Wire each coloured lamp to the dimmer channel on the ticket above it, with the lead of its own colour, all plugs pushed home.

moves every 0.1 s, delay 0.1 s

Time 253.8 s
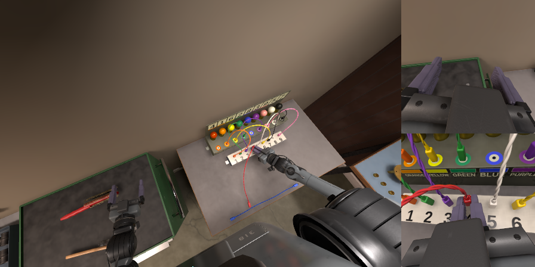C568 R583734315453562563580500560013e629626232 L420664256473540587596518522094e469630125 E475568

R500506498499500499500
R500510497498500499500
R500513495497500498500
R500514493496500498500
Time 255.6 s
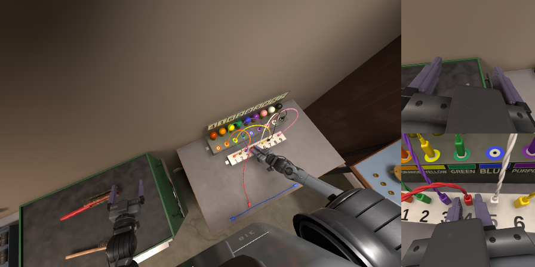C568 R583737315453562563580500560026e627628232 L420664256473540587596518522094e469630125 E475568

R500500500
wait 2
R503498496496501498500
R506495491492503496500
R509490486489504493500
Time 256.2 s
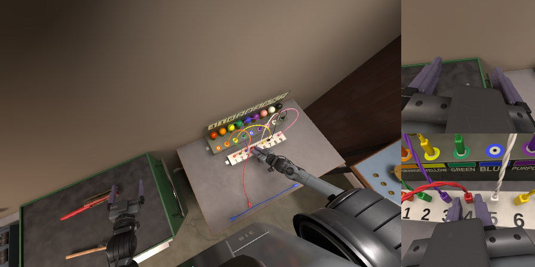C568 R584736314455566561581500559026e628627232 L420664256473540587596518522094e469630125 E475568

R509487481486505491500
R508484478485506490500e521470503
R506483475485506490500e519470506
R504483473485505491500
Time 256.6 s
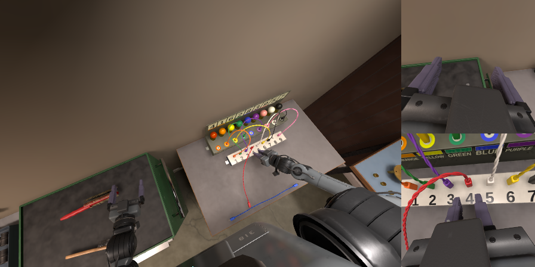C568 R588730305470582548585500552026e637616232 L420664256473540587596518522094e469630125 E475568

R502484471485505492500
R499485468484506492500
R497487466483506492500
R496488463483505492500
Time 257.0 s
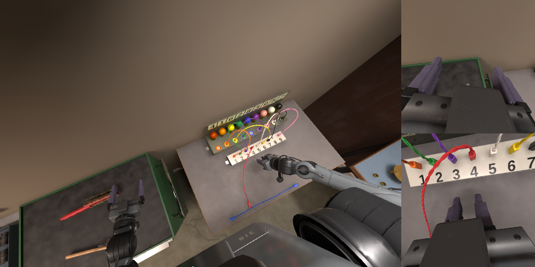C568 R588723291485595528590501544026e642605235 L420664256473540587596518522094e469630125 E475568

R494490461484505493500
R492493459483506493500
R490495456483506493500
R489498454483506494500
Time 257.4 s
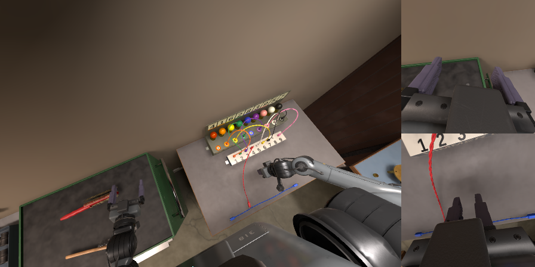C568 R585718273498600505593500536026e643604238 L420664256473540587596518522094e469630125 E475568

R487502451482506494500
R485506450482506494500
R483512449482506495500
R482519449482505496500e475534502
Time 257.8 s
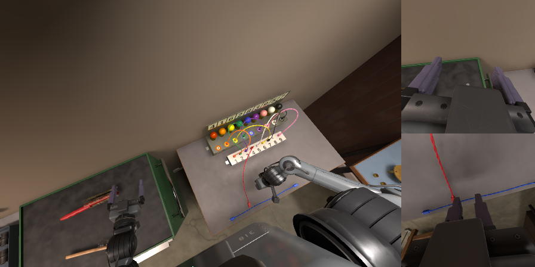C568 R580719252506598479596500528026e637615237 L420664256473540587596518522094e470630125 E475568

R482525452483505497500e476529513
R485533460485505497500e475528512
R489539469486504497500e471530503
R492536481489503498500
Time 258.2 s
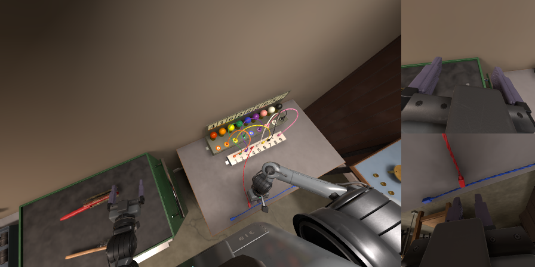C568 R573732232509589456598500521026e627628240 L420664256473540587596518522094e469630125 E475568

R495528492493502499500
R499515498
hold
hold
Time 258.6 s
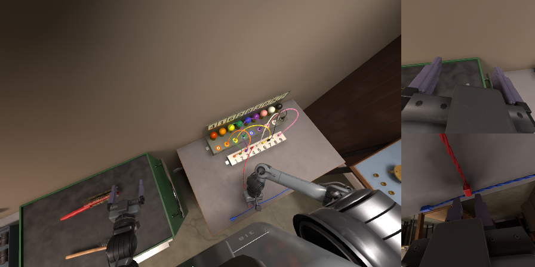C568 R572742228509585448598500518026e617637240 L420664256473540587596518522094e470630125 E475568

hold
R500508501
R500515500
R499515500
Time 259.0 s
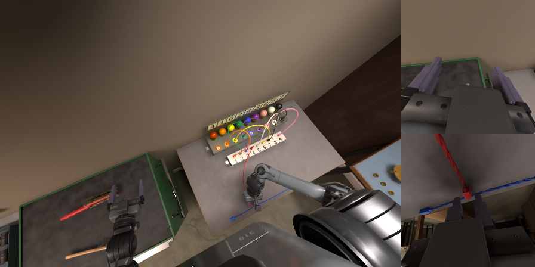C568 R572745229509585448598500518026e616637240 L420664256473540587596518522094e469630125 E475568

R500511500
R500506501
R500502500
hold
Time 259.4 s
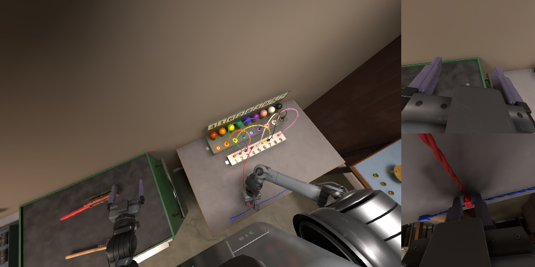C568 R572748229509585448598500518026e614639240 L420664256473540587596518522094e469630125 E475568

hold
R500500500500500500474
hold
hold
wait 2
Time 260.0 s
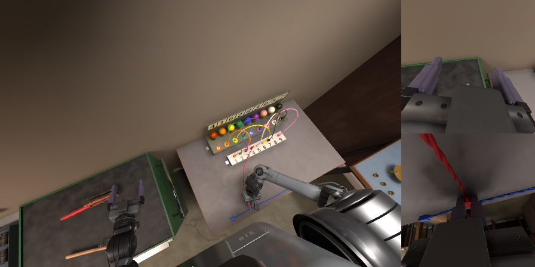C568 R572748229509585448598500518013e614639240 L420664256473540587596518522094e469630125 E475568

hold
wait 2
R499492501504499500500
R498482502509498501500
R498474505513498503500
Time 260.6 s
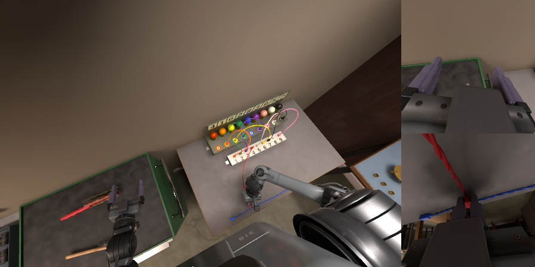C568 R571746229510587452598499519013e616638239 L420664256473540587596518522094e469630125 E475568

R495468510516498504500
R491466516517497504500
R487467519517497504500
R485469523517497504500
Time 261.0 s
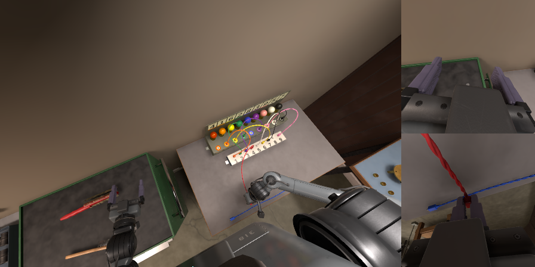C568 R568732234506597475597500523013e628627237 L420664256473540587596518522094e469630125 E475568

R484470526518497505500
R482472529518497505500
R481474531518497505500
R480477533517497505500
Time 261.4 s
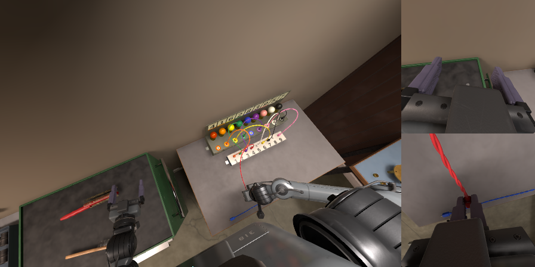C568 R560719246500600502596500527013e636617241 L420664256473540587596518522094e469630125 E475568

R482480534516498505500
R480482538517498506500
R479484541518497506500
R478487544518497505500
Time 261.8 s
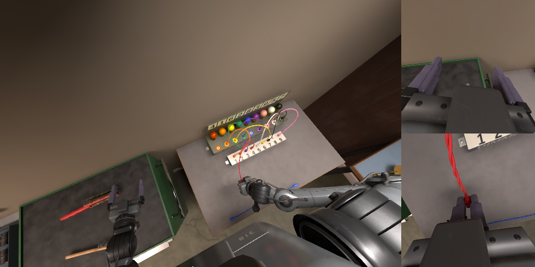C568 R552710262491596526595501531013e636615248 L420664256473540587596518522094e469630125 E475568

R476491546518497505500
R475496548518497506500
R475501550518497507500e483519504
R475508549518497507500e482519505
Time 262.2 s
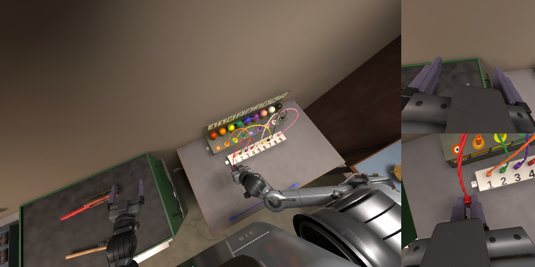C568 R541706282481585550594500535013e630623248 L420664256473540587596518522094e469630125 E475568

R476514547517497507500e479520504
R478519543516497506500e478520503
R481523540515497506500
R484524533513498506500
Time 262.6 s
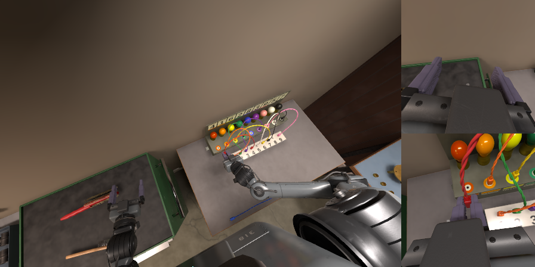C568 R531713302472567568592499539013e621632250 L420664256473540587596518522094e470630125 E475568

R488523526510498505500
R492519518507498504500
R495514511505499502500
R497508505503499501500
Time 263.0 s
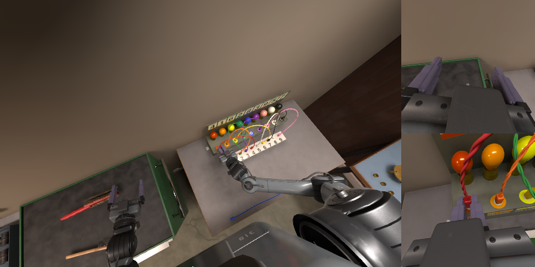C568 R527722313465554576591500541013e611640250 L420664256473540587596518522094e470630125 E475568

hold
hold
hold
R500502500499500501500
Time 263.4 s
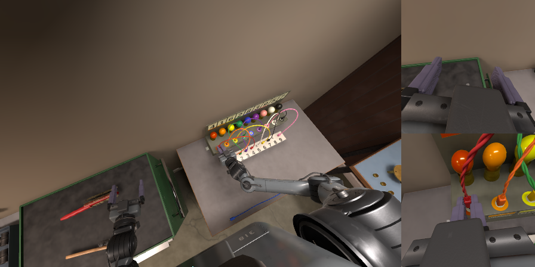C568 R526724314464553577591500542013e609641250 L420664256473540587596518522094e469630125 E475568

R500504500499500502500
R500504500
R500504500
R500505499
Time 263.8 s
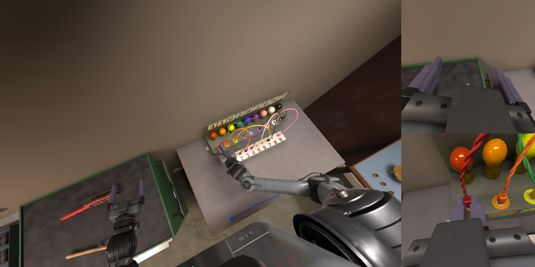C568 R526725314463553577591502542013e609641250 L420664256473540587596518522094e469630125 E475568

R501507499499500499500
R501510497497500499500
R502514495496500498500
R503515493496500498500
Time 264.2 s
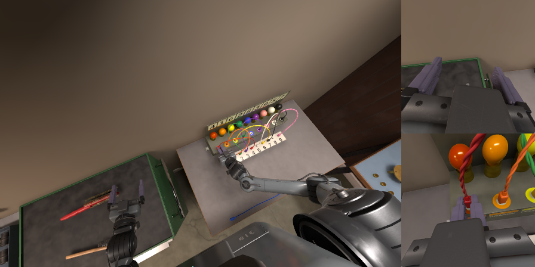C568 R526727314463553576591502542013e608642249 L420664256473540587596518522094e469630125 E475568

R503515492496500497500
R503514492
R503513493
R502508495497500499500
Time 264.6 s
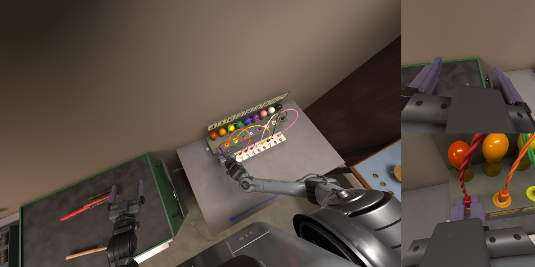C568 R526728314464553577591502542013e607643248 L420664256473540587596518522094e469631125 E475568

R501503498499500500500
R500501499
R500501499499500499500
hold
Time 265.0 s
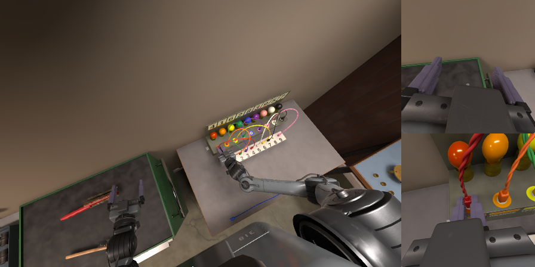C568 R526728314464553577591502541013e607643249 L420664256473540587596518522094e469630125 E475568

hold
R501501499500500500513
hold
hold
hold
